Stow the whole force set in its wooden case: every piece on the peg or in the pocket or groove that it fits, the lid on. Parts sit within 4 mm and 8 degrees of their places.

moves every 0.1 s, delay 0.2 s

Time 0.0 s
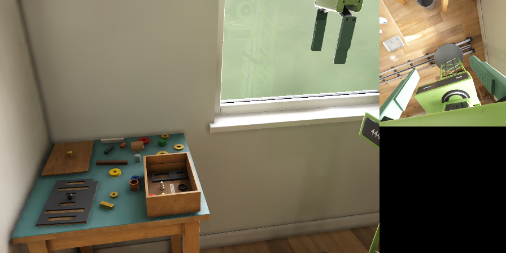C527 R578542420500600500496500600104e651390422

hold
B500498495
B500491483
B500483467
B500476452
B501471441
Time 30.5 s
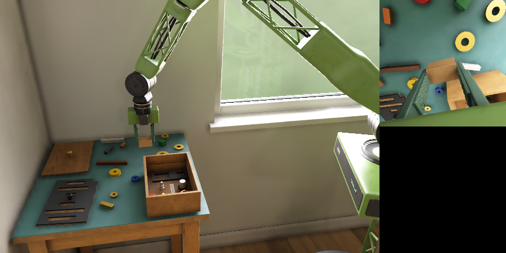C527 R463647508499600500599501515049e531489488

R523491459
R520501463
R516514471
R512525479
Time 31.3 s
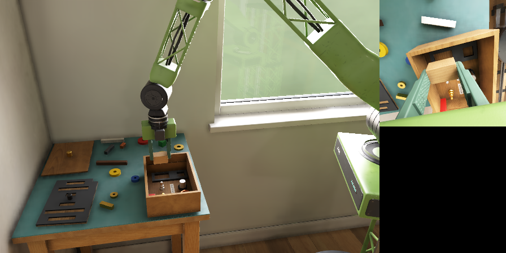C527 R478654481500600500599500516049e528489473

R500512500
hold
hold
hold
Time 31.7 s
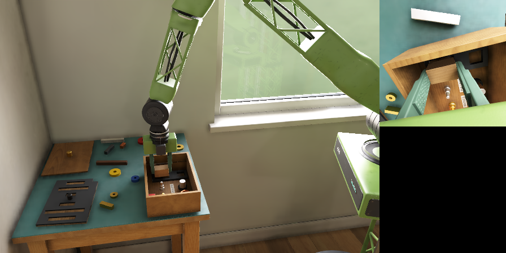C527 R478663481500600500599500516049e525494474

hold
R500502499
R500503499500501500500
R501504499
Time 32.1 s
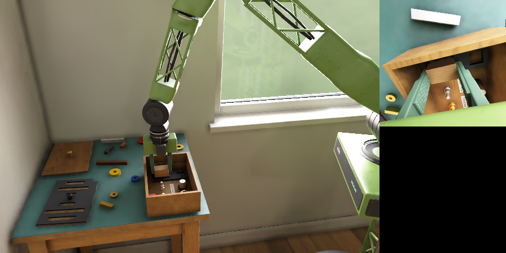C527 R478663480500600500599500516049e524494474

R501504500
R500504500
R500504500
R500504500
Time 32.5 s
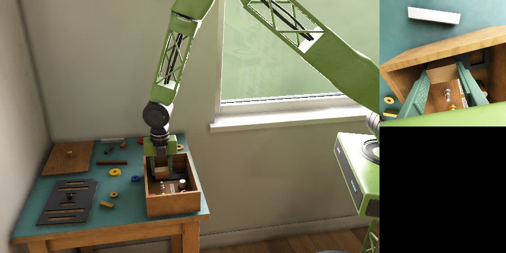C527 R478665480500600500599500515049e523496474

R500504500
hold
R500500500
hold
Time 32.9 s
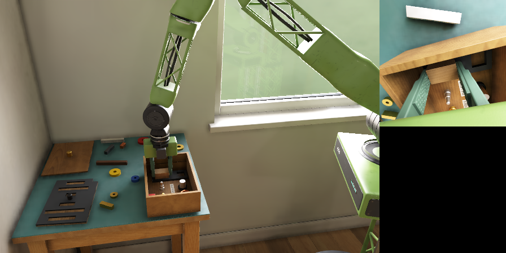C527 R478666480500600500599500515049e523496474

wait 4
R500500500500500500510
R500500500500500500507
hold
hold
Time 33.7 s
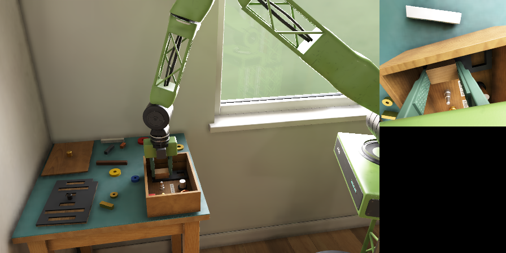C527 R478666480500600500599500515057e523496474

R500497500
R500487500
R500476500
R500465500
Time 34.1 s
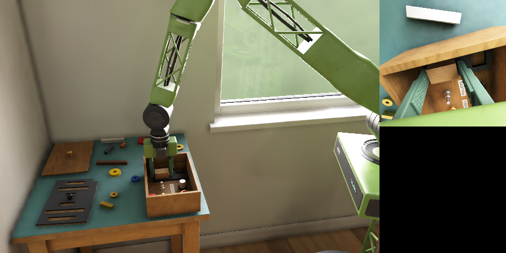C527 R478665480500600500599500515056e524494474

R499462502
R497468508500499500500
R494479517500498500500
R489489530500497500500
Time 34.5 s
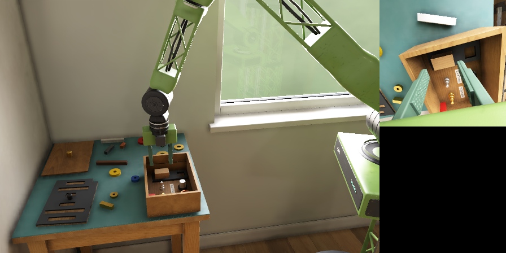C527 R478650481500600500599500515056e533484473

R484493541500497500508
R482498548500497500500
R482501550500497500500
R481503551500497500500
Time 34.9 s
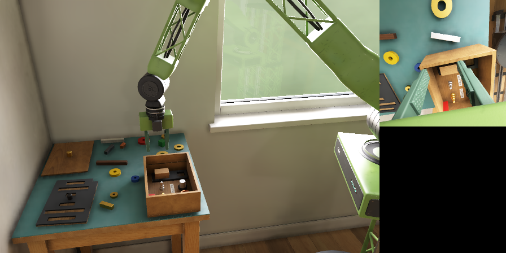C527 R472645496500600500598500519063e534485484

R481506551500496500500
R482507551500497500500
R482508550500497500500
R481511550501497501500
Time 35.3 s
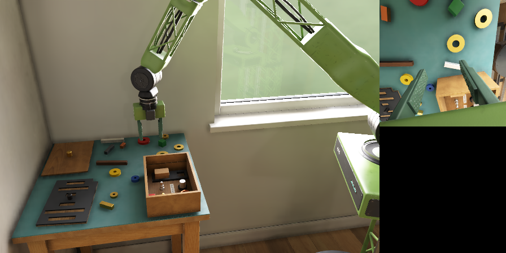C527 R465647519500600500597500525064e531493498

R482514548501497501500
R483518544500497500500
R486521537500497500500
R491521525501497501500
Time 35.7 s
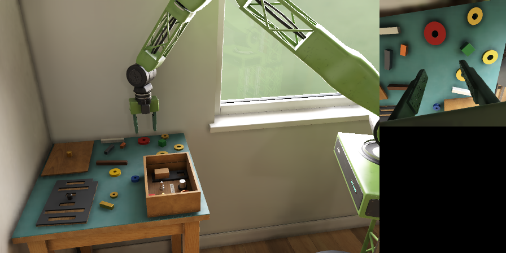C527 R457652540500600500596500529064e527505512

R495517512
R498509504
R500503501500500500500
hold
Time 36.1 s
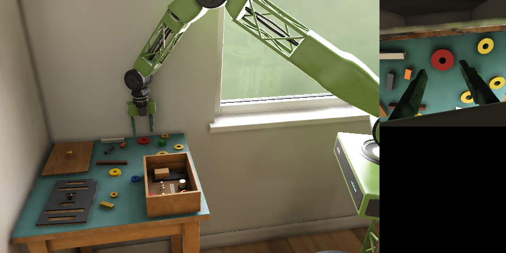C527 R453660550500600500595500532064e524512517

hold
R501510500
R501520500
R500523500
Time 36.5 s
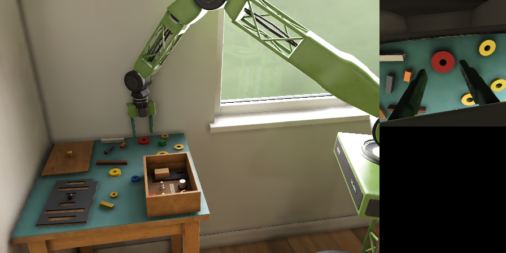C527 R453661550500600500595500532064e524513517

R500517500
R500511500
R500508500
R500503500
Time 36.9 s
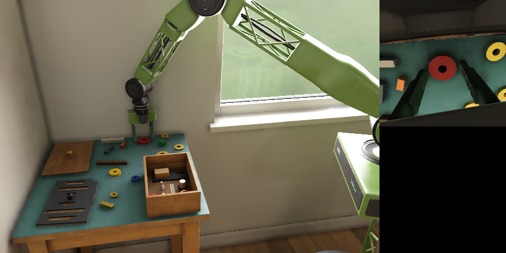C527 R454670550500600500595500532064e521518519

R500501500
R500501500500500500479
R500500500
hold
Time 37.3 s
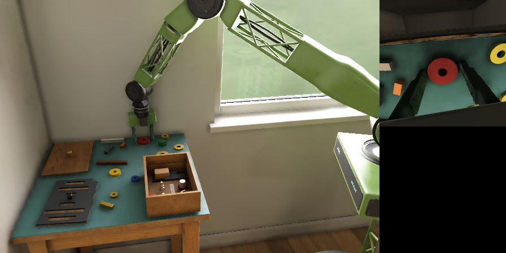C527 R454671550500600500595500532063e521519519

hold
hold
hold
hold
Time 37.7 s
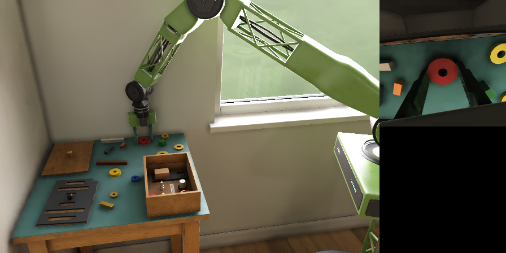C527 R454671550500600500595500532052e521519519

hold
R503494490
R507487479
R510480468
R512478460
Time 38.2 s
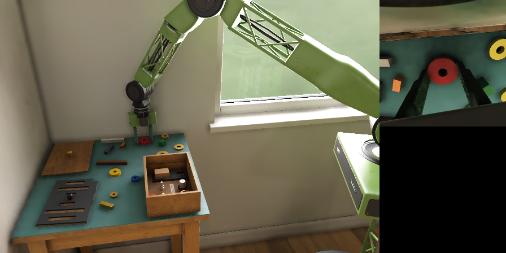C527 R455668546500600500595500532052e522515516

R514476455500498500500
R515475454500497500500
R515477453500495499500
R515477452500493499500
